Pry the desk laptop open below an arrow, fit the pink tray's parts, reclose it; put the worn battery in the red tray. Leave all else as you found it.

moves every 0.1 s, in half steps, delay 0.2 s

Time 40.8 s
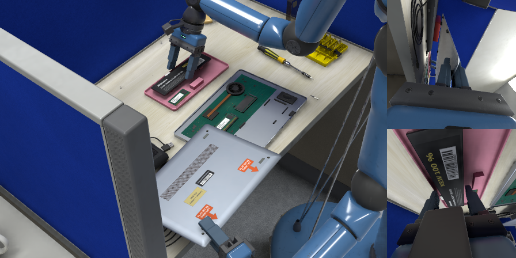C546 R479800598472591468576500434054e562752573 L495783451439483578509401486011e586756450

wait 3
R500470500
R503442497
R514440483
R531452462
R553460436500498500500
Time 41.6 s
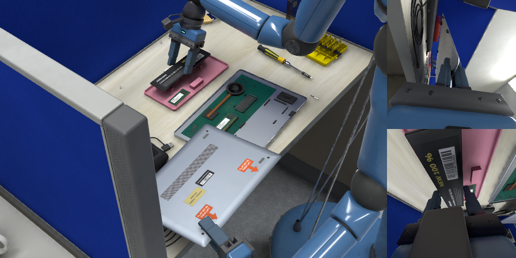C546 R479793597472591468575501434053e562751573 L495783451439483578509401486011e586756450

R570466415500496500500
R578472403498496501500
R583476400497496499500
R586480401499496498500
R585482406500494500500
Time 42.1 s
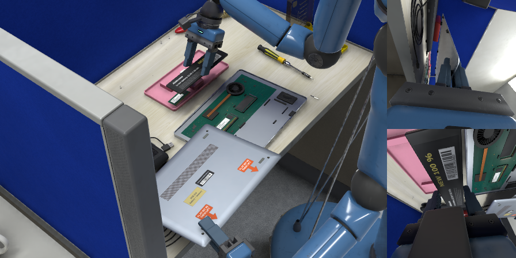C546 R494783579472591468577501436053e577755562 L495783451439483578509401486011e586756450

R592488410
R596496414497496499500
R598512429
R592532447498498501500
R562556466498498501500
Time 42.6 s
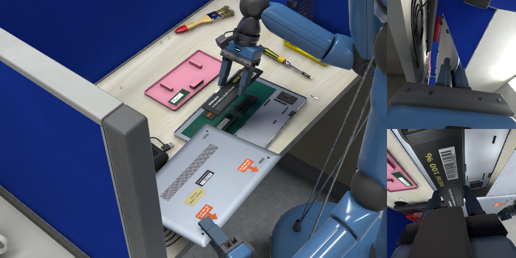C546 R518779553474591467579501439053e606753552 L495783451439483578509401486011e586756450

R530572483
R509568492
R503550497
R504524498
hold
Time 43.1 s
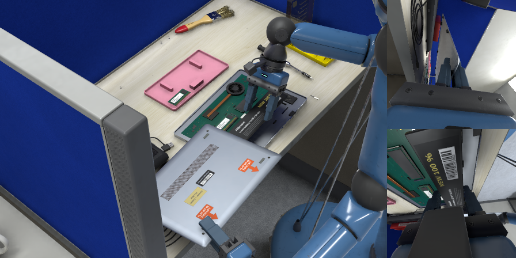C546 R532794544474590466580500440053e626746551 L495783451439483578509401486011e586756450

R502498499
hold
R500502500
R500510500502500499500
R502518499502498499500
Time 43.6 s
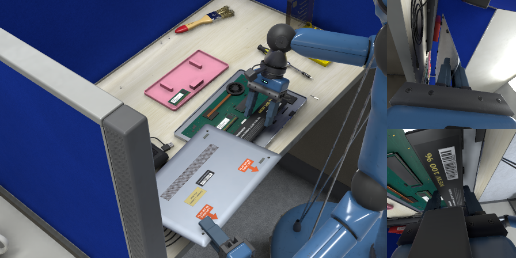C546 R533797544474590466580500440053e627746551 L495783451439483578509401486011e586756450

R502518499
R501514502
R501512502
R500514500
R500516500
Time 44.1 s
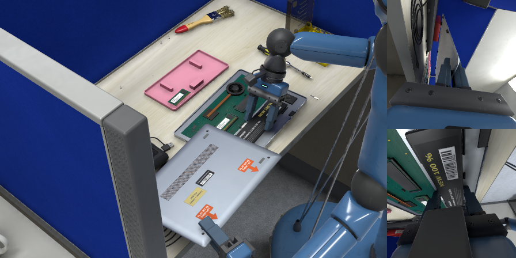C546 R533801544474591466580500440053e627746551 L495783451439483578509401486011e586756450

hold
hold
R500506500
R500502500502500499510
R500500500502500499508
hold
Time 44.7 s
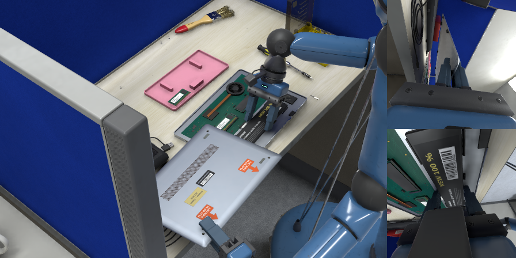C546 R533801544475591466580500440053e627746551 L495783451439483578509401486011e586756450

hold
R500494500
R500472500
R498448501
R486446508
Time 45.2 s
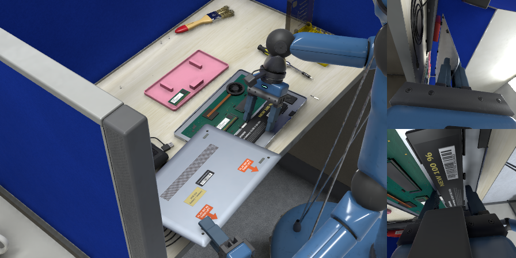C546 R533801544475591467580500440061e627746552 L495783451439483578509401486011e586756450

R467456519500500500494
R439474535
R413488551503500497488
R400496566511500495500
R399498575521502497496
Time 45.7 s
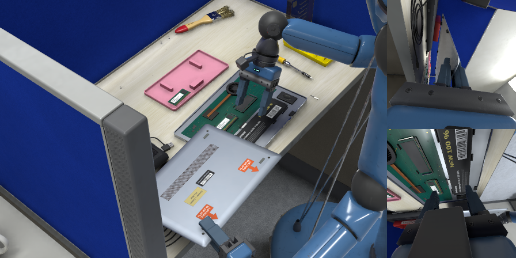C546 R525789548475591467580501440061e617750551 L495783451439483578509401486011e586756450

R401498578527504501500
R404498581532504503500
R411500581531504486500
R421502574526504469500
R436504559517502469500
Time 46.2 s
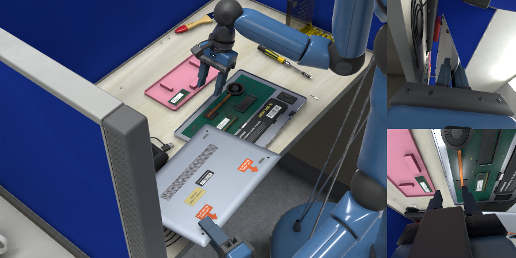C546 R498789569476596486579511439046e586756557 L495783451439483578509401486011e586756450

R457512541508500474500
R481526521504500485500
R499534507
R503524501502500499500
R502508499
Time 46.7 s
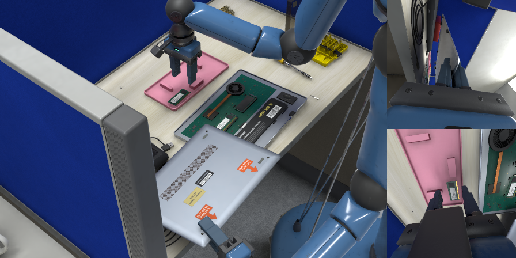C546 R483792583500600499579500439046e559752564 L495783451439483578509401486011e586756450

hold
hold
R500514500500500500488
R500528500
R500530500
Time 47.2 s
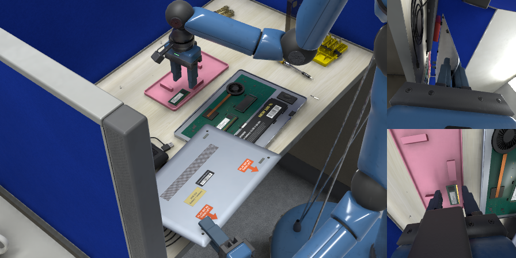C546 R483796583500600500579500439046e559752564 L495783451439483578509401486011e586756450

R500524500
hold
R501502502
hold
R500500500
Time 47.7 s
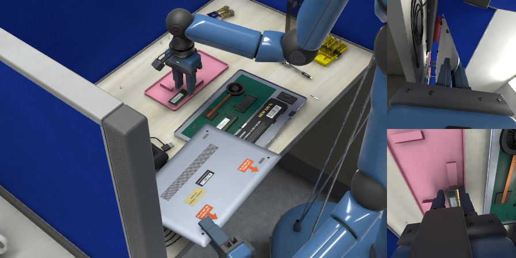C546 R483802583501600500579500439034e560752564 L495783451439483578509401486011e586756450

hold
hold
R500504500
R502510499
R502510499
R500508500
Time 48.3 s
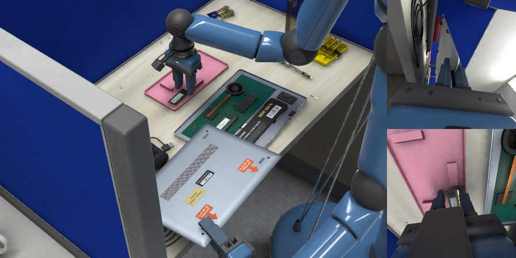C546 R483803583500600500579500439034e560752564 L495783451439483578509401486011e586756450

hold
hold
R502500499500500500490
hold
hold
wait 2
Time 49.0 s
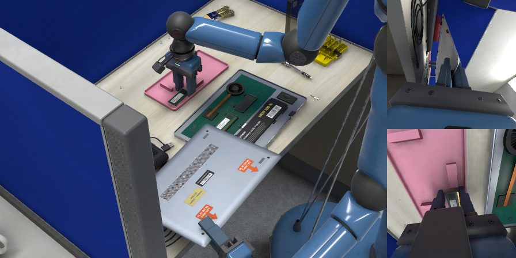C546 R483804583500600500579500439034e560752564 L495783451439483578509401486011e586756450

hold
R500500500500500500494
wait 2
R500474500
R503452501
R518454496
R539470494
R572486486
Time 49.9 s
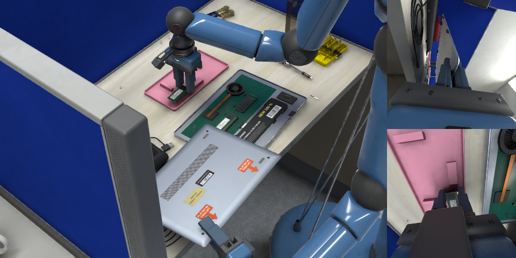C546 R483799583500600500580500439029e560752564 L495783451439483578509401486011e586756450

R601496482
R617500479501500502500
R621500478
R613492479498500501500
R600486480
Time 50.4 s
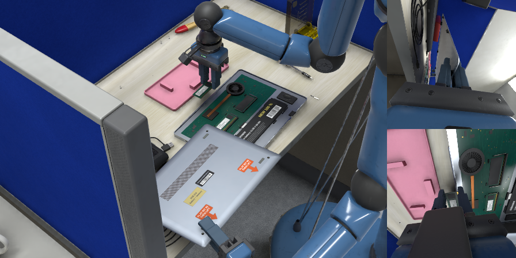C546 R505795579499600500579501439029e581756559 L495783451439483578509401486011e586756450

R574494485
R546508491
R524526494
R509536496
R504526498
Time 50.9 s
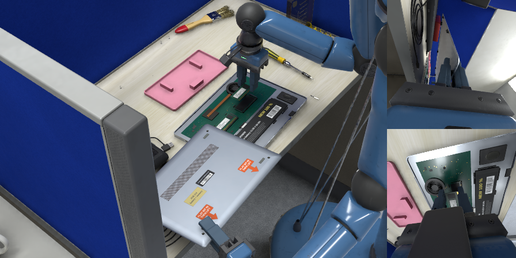C546 R529794574499600499580501439029e604754552 L495783451439483578509401486011e586756450

hold
hold
hold
R500508500
R500516500
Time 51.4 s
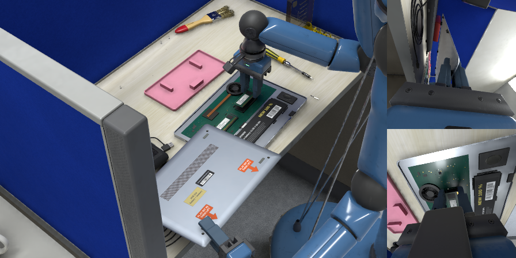C546 R530799573499600499580501439029e606753551 L495783451439483578509401486011e586756450

R500514500
R500508500500500500510
R502504499500500500503
R502500499
R500494500
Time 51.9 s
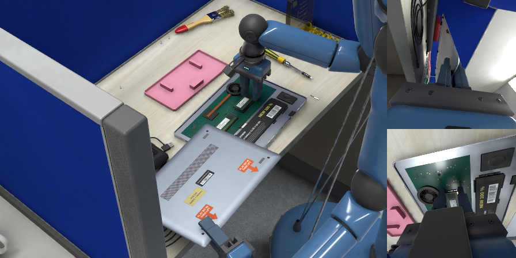C546 R530802573499600499579500439029e607753551 L495783451439483578509401486011e586756450

R498488501
R500490500
hold
R500498500
hold
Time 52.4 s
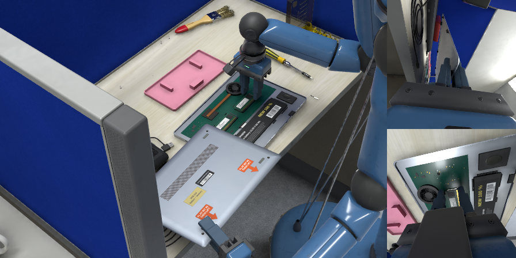C546 R530800573499600499579500439032e607753551 L495783451439483578509401486011e586756450

hold
hold
R492500492500500500492
R486500482500500500484
R482500479
R482500479500500500479
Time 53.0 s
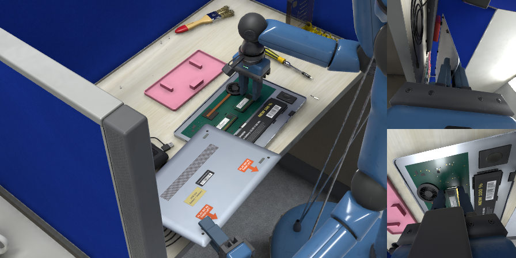C546 R529800572499600500579501439032e606753552 L495783451439483578509401486011e586756450

R484502483
R488504488
R495508493
R499510498
R500514500
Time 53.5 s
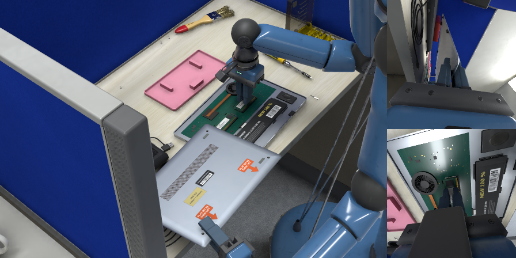C546 R525801567499600500579500439010e603754555 L495783451439483578509401486011e586756450

R500518500
R500524500
R500530500
R500532500
hold
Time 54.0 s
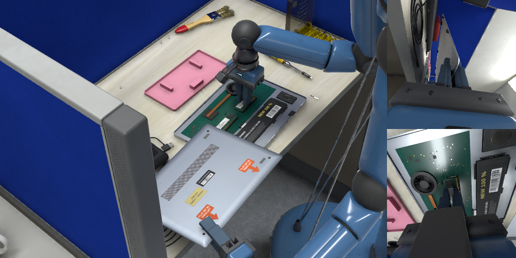C546 R525802567499600500579501439010e603754555 L496783451440483578509401486011e586756450

hold
R500498500
R498464501499500503497
R485420505503500516500
R471392508507500530490 L502494504
R438400518509500540500 L507484525503500503500
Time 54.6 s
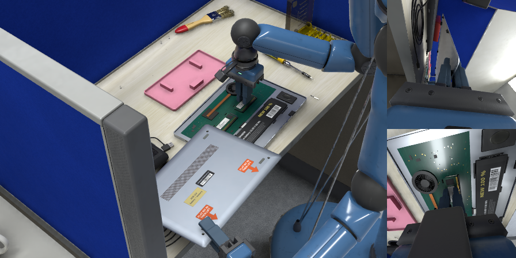C546 R524799568498600500580501439010e603754555 L495783451439483578509401486011e586756450

R409420531510500544500 L507476551
R409448536508500534500 L509482575506500504500
R430472530504500518500 L512494588507502506500
R464488518501500508500 L519500592504502505500
L523502593
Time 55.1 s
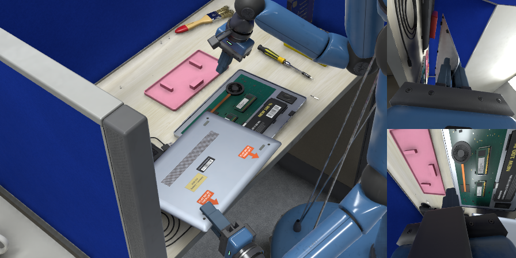C546 R507776574466594508574531441000e597755555 L496779461439481577511402484011e593756454

R502498499 L527502591
L530504589503502501500
L532504589
L533506590
L537506589
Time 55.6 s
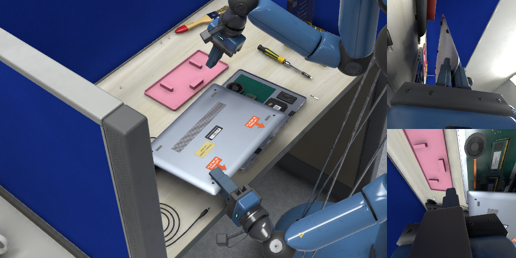C546 R502774576463593508573534441000e594756556 L502780487440478577513402482011e606753453

L539506583499502498500
L536508572495502493500
L532508558493502488500
L525508548492502486500
L523508542492500486500
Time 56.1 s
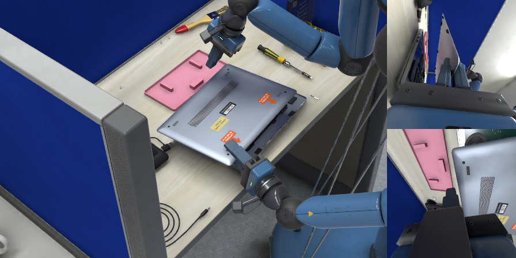C546 R502774576463593508573534441000e594756556 L512782509440481577510402485011e612751440

L521510539492500486500
L522510534492502486500
L514506522
hold
L500500500502500499500
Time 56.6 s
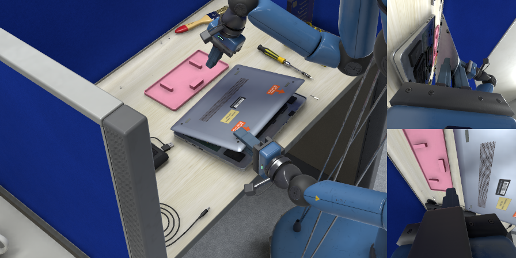C546 R502775576463593508573534441000e594756556 L518785521438498579497400495011e610750430

hold
L500498500
hold
R501504497
R501526493 L500504500
R502550490 L500510500503500501500
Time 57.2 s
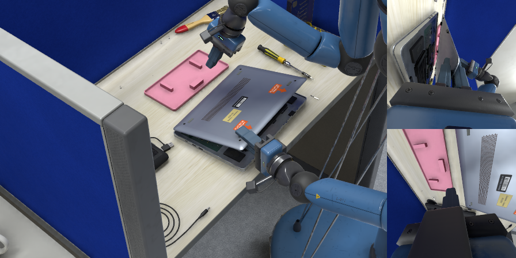C546 R502775576463593508573534441000e594756556 L519785522438499579496400495011e610750429

R503564488 L502510499
R504570485 L502508499
R503566486 L500506500
R501558488 L500504500
R501542493 L500504500
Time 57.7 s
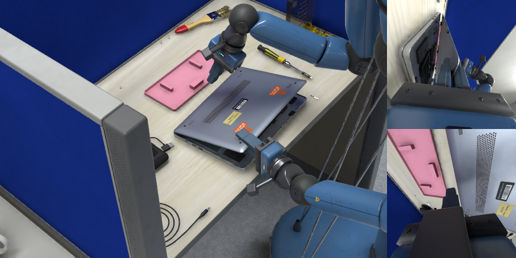C546 R503788573463593508573534441000e600755555 L519788522438498579496400495011e609750430

R501526497
R500514500 L502506499495502498500
R502508499 L502510499489502494500
R502508499 L504518498483500492500
R502510499 L503518497481500491540
